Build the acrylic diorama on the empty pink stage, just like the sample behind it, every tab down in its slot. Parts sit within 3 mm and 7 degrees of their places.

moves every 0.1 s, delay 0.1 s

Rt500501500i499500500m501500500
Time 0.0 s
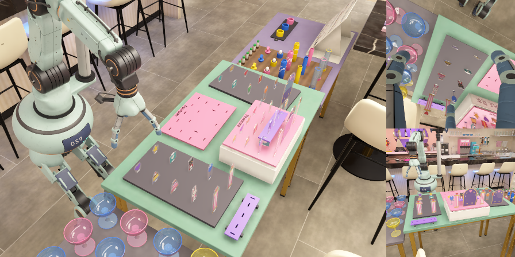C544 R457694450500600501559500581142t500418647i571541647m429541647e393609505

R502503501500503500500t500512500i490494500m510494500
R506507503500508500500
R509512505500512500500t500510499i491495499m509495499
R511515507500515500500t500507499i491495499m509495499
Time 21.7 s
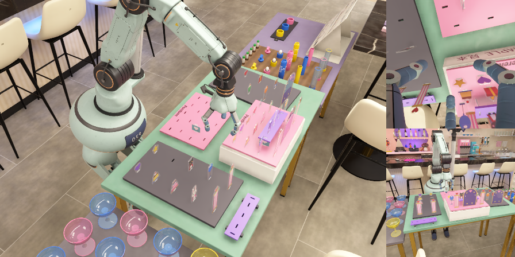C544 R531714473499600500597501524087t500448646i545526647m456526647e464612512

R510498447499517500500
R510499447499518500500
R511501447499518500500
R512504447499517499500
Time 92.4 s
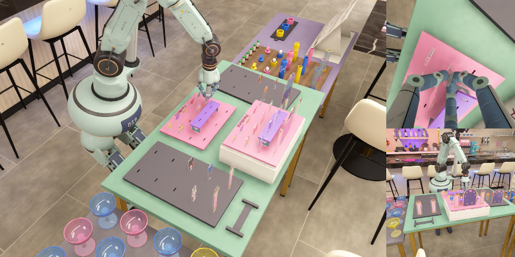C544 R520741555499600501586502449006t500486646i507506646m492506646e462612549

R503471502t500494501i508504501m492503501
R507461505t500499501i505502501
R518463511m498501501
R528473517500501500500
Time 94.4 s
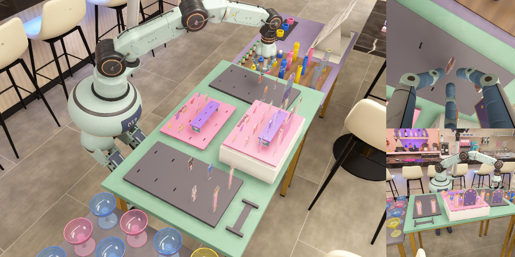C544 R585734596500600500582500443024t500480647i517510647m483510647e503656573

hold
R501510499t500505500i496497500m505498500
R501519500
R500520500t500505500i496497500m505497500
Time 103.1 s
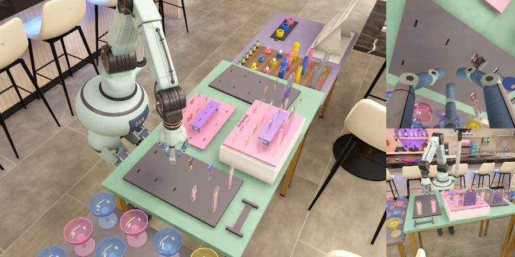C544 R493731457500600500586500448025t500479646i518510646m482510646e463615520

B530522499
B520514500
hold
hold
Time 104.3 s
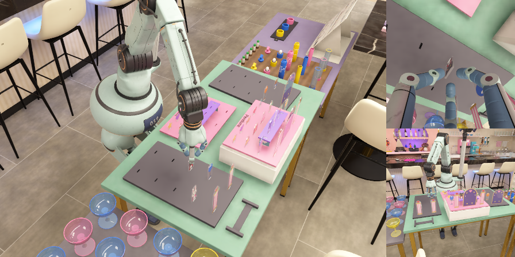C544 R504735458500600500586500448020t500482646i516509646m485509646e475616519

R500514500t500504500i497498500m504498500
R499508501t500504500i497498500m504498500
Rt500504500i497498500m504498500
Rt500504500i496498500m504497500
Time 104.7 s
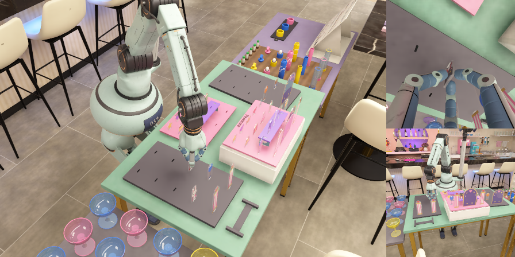C544 R504739458500600500586500448011t500487646i513507646m489507647e476618518

R499500500t500504500m504497500
Rt500501500i496498500m504497500
Rt500499500i496498500m500500499
Ri496497500m499500499
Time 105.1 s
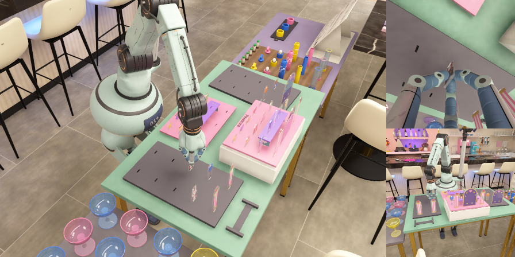C544 R504739458500600500586500448006t500487647i509506647m492505647e476618518

Ri496497500
hold
Rt500513494i487492491m514492492
Rt500524486i474485478m527484479
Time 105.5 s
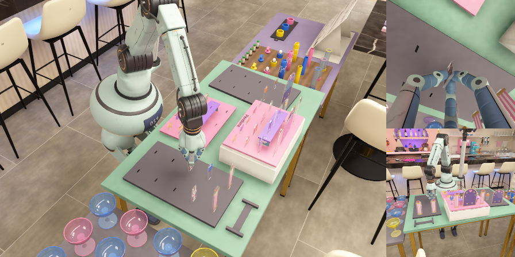C544 R504739458500600500586500448002t500488647i506504647m492505646e476618518

Rt500530478i467480465m534480467
Ri468480467m532481469
Rt500528480i468480467
hold
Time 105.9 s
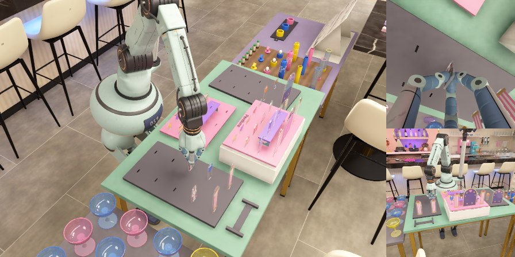C544 R504739458500600500586500448000t500490645i504504646m495504645e476618518

R500499500
R500494500
R500488501
R501481507
R503478515
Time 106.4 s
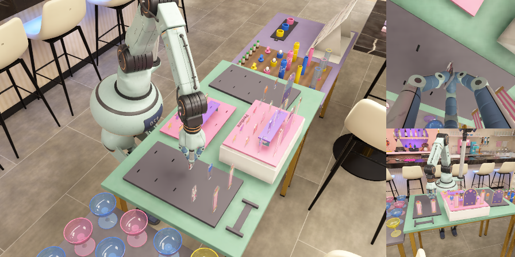C544 R504735459500600500586500448000t500490645i504504646m495504645e475616521

R505481531
R507485544
R508487552500499501500
R509489555501499501500
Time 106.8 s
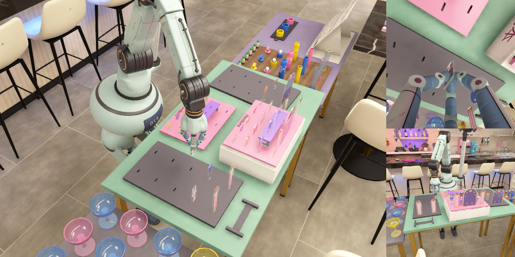C544 R506727473500600499586500449000t500490645i504504646m495504645e470609535

R510490556
R509491555
R509492553
R508494551
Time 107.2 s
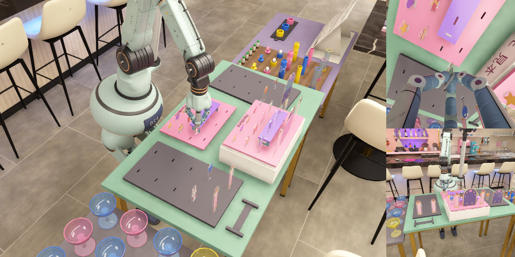C544 R509723497499600499586501449000t500490645i504504646m495504645e462604548

R507499542
R505504531
R503508516
R502510506
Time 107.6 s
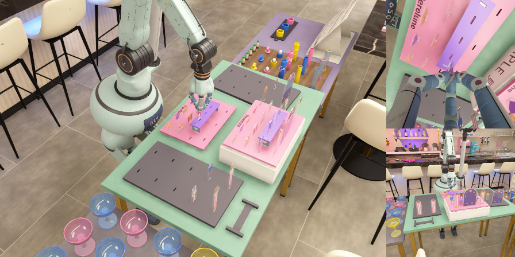C544 R512723514499600500586501449000t500490645i504504646m495504645e458603551

R501507501501499500500
hold
R500500500
hold
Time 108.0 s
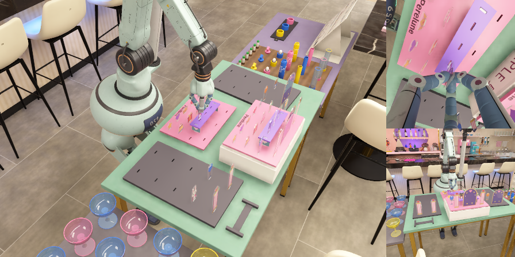C544 R512725515499600500587501450000t500490645i504504646m495504645e460603550

hold
R500501501
R501502502
R501503501
R500504499
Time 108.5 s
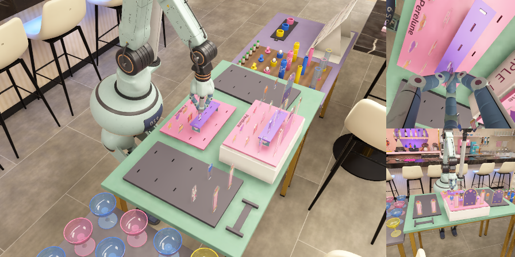C544 R512726515499600500587501450000t500490645i504504646m495504645e460603550

R499506499
R500507501
R500505501
hold
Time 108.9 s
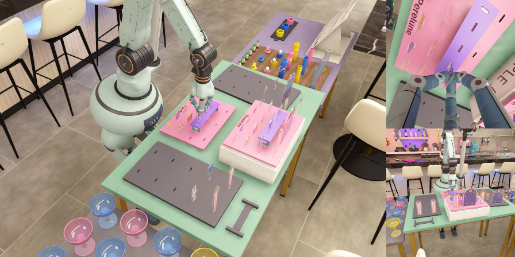C544 R512729515499600500587501450000t500490645i504504646m495504645e462604549

hold
hold
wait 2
Rt500515492i481489486m518489487
R500501500t500499500i499500500m501500500
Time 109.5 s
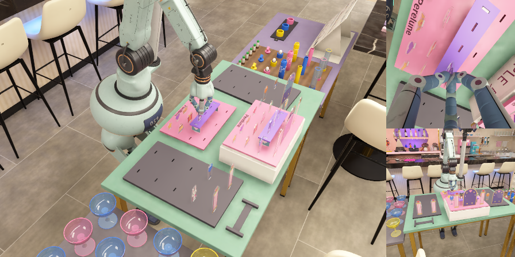C544 R512729515499600500587501450000t500490645i505504646m495504645e462604549

Rt500498500i502501500m498501500
R500499500t500497500i503502500m497502500
R500494500t500491500i510506500m491505500
R500486499t500489500i510505500m491504501
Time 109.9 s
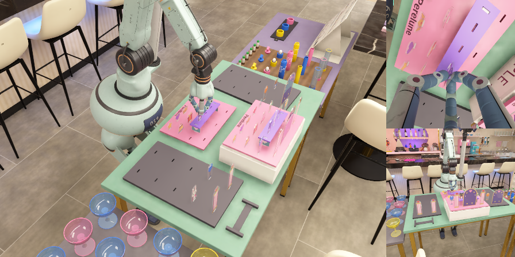C544 R512728515499600500587501450006t500486646i508506646m492506645e461604549

R500475493t500494500i509504500m492504501
R499469485
R498473471
R497481458
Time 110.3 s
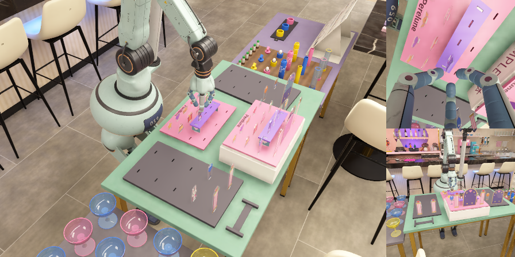C544 R512717510499600500587501450025t500478646i517510646m483510646e457603552

R497490450500501500500m499500500
R496497447
R496503447
R496506448
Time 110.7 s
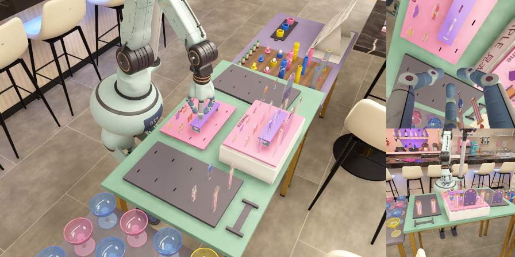C544 R511714489500600501586501449026t500478646i518511646m482510646e465605544

R497508447
R497509449
R496510449
R496511448
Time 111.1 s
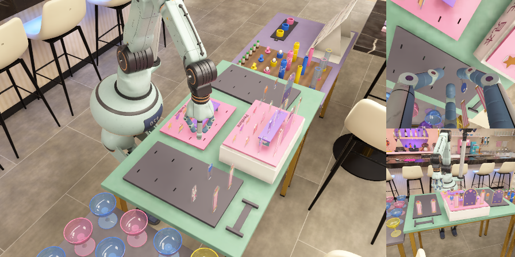C544 R509718463500600501586501449026t500479646i518511646m482510646e472612528

R497512449
R497512449
R497512450498501500500
R497512452
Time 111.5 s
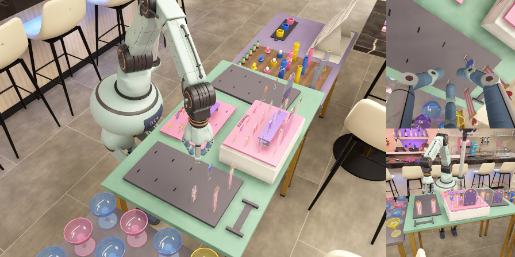C544 R508722443499600501586501449026t500479646i518511646m482510646e477621512

R498511457
R498510466
R499508478
R500506488
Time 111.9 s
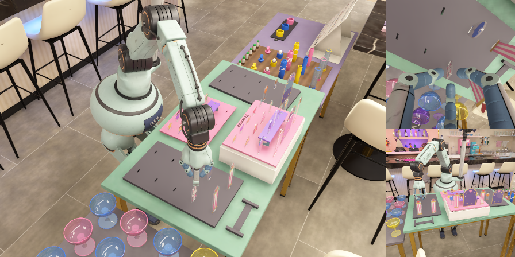C544 R507727426499600501586501449026t500479646i518511646m482510646e478630501

R500503494
hold
hold
hold
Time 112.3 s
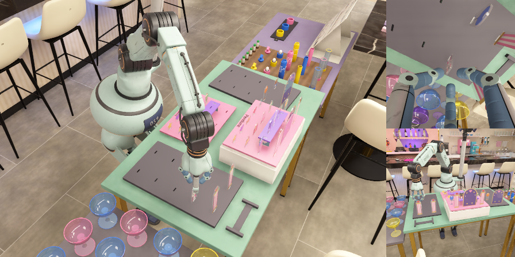C544 R507728424500600500586500449026t500479646i518511646m482510646e478632499

R500511500t500504500i497498500m503498500
R501521500
R501522501t500504500i497498500m503498500
R500517501t500504500i496498500m504498500
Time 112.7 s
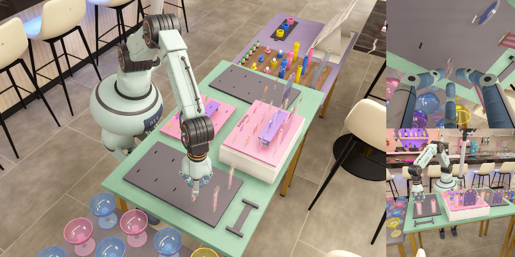C544 R507735424499600500586500448019t500482646i515509646m485509646e479634498

R499509501500500499500t500504500i496498500
R498503501t500504500i496498500m504498500
Rt500504500i496497500m504498500
Rt500504500i496497500m504498500
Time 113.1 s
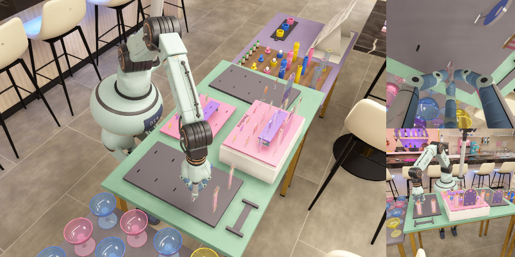C544 R507737424500600500586500448010t500487646i511507646m489507646e479634497

Rt500504500i496497500m504498500
Rt500499500i500499500m504497500
Ri501500500m504497500
Rm505496500
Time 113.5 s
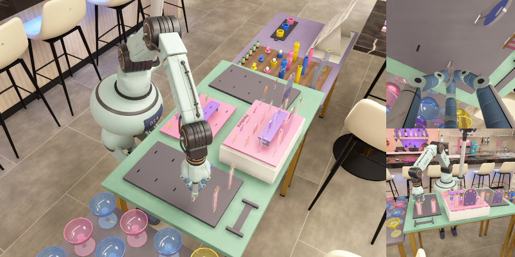C544 R507737424500600500586500448006t500487647i510506647m492505647e479634497

Rt500508497i491495495m508495495
Rt500520489i476486483m521487483
Rt500529481i467481470m530481469
Rt500529479i467481467m532480466
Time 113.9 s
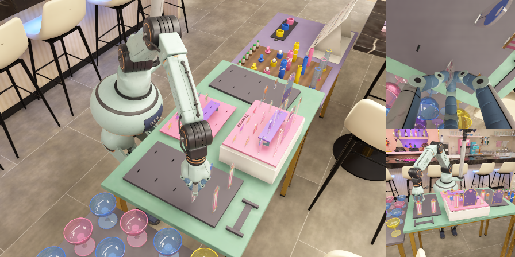C544 R507737424500600500586500448000t500490646i506504645m495504646e479634497

Ri468481468
hold
Rt500528481i468481469
R500499500
R500494500
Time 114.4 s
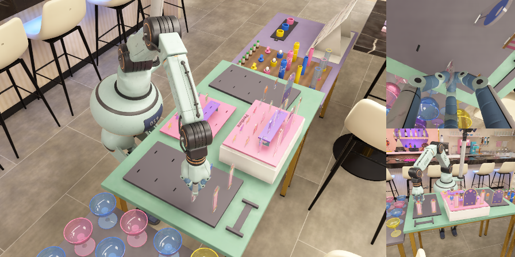C544 R507736424500600500586500448000t500490645i506504645m496504645e479634497

R500488501
R501479507
R502472514
R504470528
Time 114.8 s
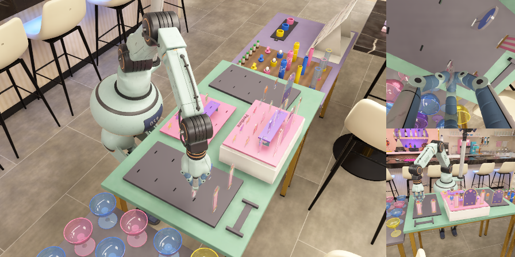C544 R507728427500600500586499449000t500490645i505504645m496504645e478629502

R505471541
R506472547
R506472548501500501500
R506473547
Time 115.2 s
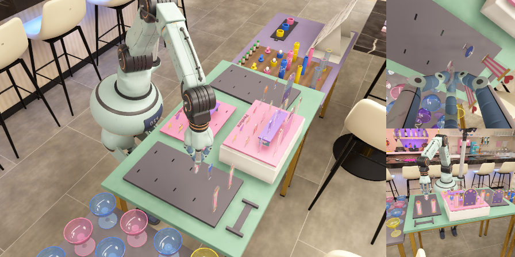C544 R509716446500600499586500448000t500490645i505504645m496504645e475617519

R506473548
R506473548
R506473548
R506474548
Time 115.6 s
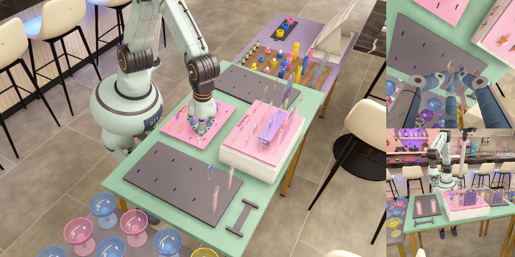C544 R512704467500600499586500449000t500490645i505504645m496504645e469608536

R506474548
R506475549
R507478550501499500500
R507482552
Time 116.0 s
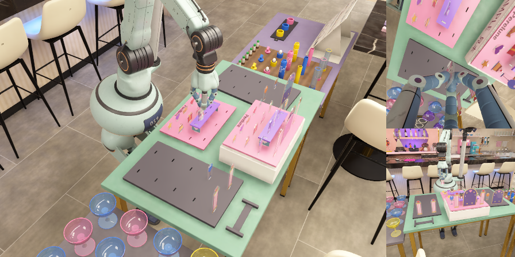C544 R514693489500600499586500449000t500490645i505504645m496504645e459603551

R507488552
R507497554
R508508553
R507523545
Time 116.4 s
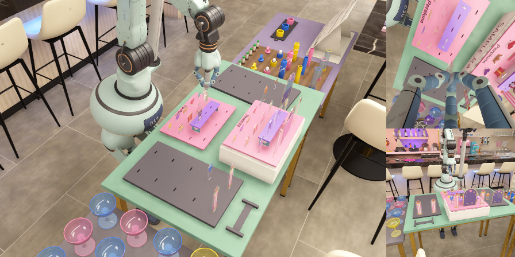C544 R517693514499600499586500449000t500490645i506504645m496504645e448602558

R506537536
R504546525502500500500
R503548516
R502544508
